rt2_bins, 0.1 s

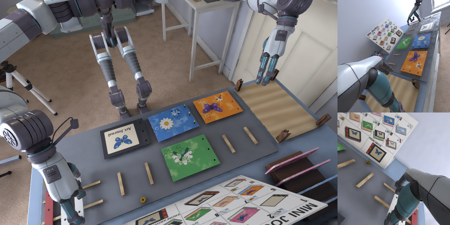R 869 -311 843, -1 0 -100, 100 2 -1, 80, tips 17 -3 154, 30 52 80, 8 141 153. L 733 490 941, -1 0 -100, -72 69 0, 119, tips 22 14 152, 30 -130 154, 6 -130 154. Base. Camera 1129 -100 1449, -56 23 -80, 41 91 -3

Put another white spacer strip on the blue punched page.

0 124 141 133 128 128 128 117 128 128 128 128 128 128 128 128 128 128 128 128 128 128 128 0 128 128 128 128 128 128 128 128 128 128 128 128
